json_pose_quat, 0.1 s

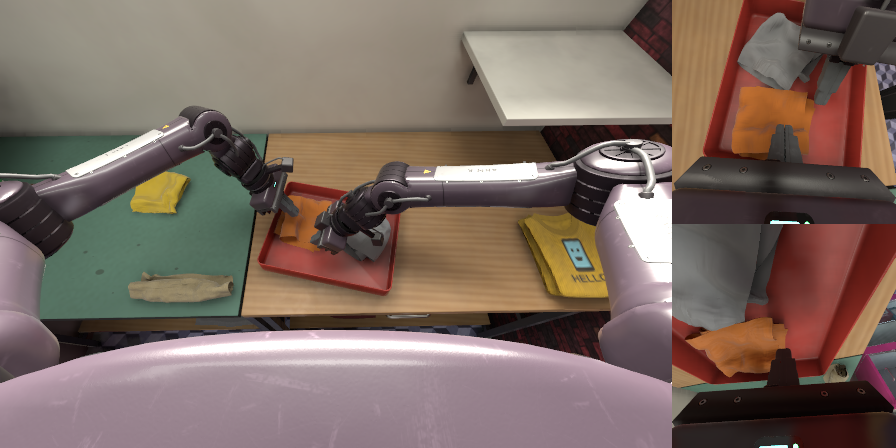R 434 52 67, 10 53 -85, -98 20 1, 0. L 503 112 96, -5 -46 -89, -99 12 0, 0. Base. Head 0 60. Camera 124 1 682, 50 0 -86, 0 -100 0
{"right": {"position": [0.434, 0.052, 0.067], "rotation": [0.212, -0.605, 0.746, 0.180], "gripper": 0.000}, "left": {"position": [0.503, 0.112, 0.096], "rotation": [0.176, 0.643, -0.729, 0.157], "gripper": 0.000}, "base": [0.000, 0.000, 0.000], "head": [0.002, 1.040]}

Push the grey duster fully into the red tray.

{"right": {"position": [0.426, 0.034, 0.082], "rotation": [0.184, -0.610, 0.753, 0.161], "gripper": 0.002}, "left": {"position": [0.511, 0.123, 0.108], "rotation": [0.176, 0.658, -0.714, 0.164], "gripper": 0.005}, "base": [0.000, 0.000, -0.001], "head": [0.004, 1.040]}
